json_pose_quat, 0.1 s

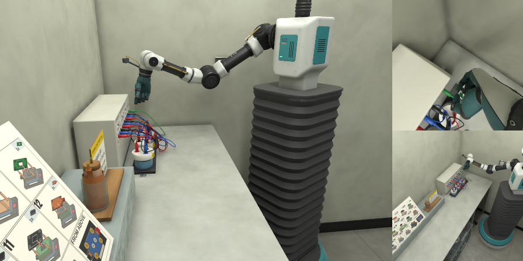R 577 -475 188, 48 42 -77, -28 -75 -59, 3, tips 18 33 106, 18 60 108, 7 43 73, -10 40 65, -21 39 59. Base. Camera 1144 777 512, -56 -76 -33, -80 60 0
{"arm": {"position": [0.577, -0.475, 0.188], "rotation": [0.277, -0.915, 0.215, -0.198], "gripper": 0.003, "thumb": [0.018, 0.033, 0.106], "index": [0.018, 0.060, 0.108], "middle": [0.007, 0.043, 0.073], "ring": [-0.010, 0.040, 0.065], "little": [-0.021, 0.039, 0.059]}, "base": [0.000, 0.000, 0.000]}

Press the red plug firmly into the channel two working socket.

{"arm": {"position": [0.553, -0.465, 0.192], "rotation": [0.182, -0.938, 0.241, -0.173], "gripper": 0.000, "thumb": [0.018, 0.034, 0.106], "index": [0.019, 0.055, 0.108], "middle": [0.007, 0.043, 0.074], "ring": [-0.010, 0.040, 0.066]}}
